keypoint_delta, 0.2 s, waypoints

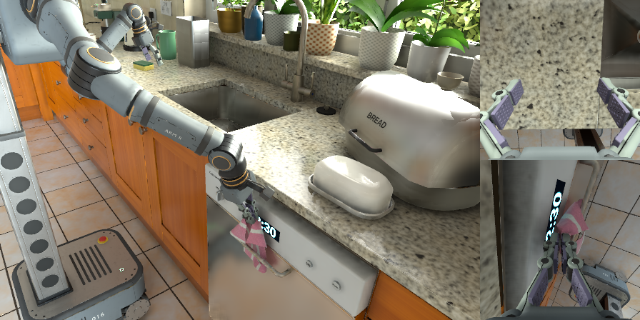R 46 578 742, 30 93 21, -58 35 -74, 2. L -370 397 1601, 27 94 21, 61 0 -79, 106. Camera 1405, 1 48 88, 100 -3 0

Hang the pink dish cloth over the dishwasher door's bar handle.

R489525504516497482518495492 L500500500
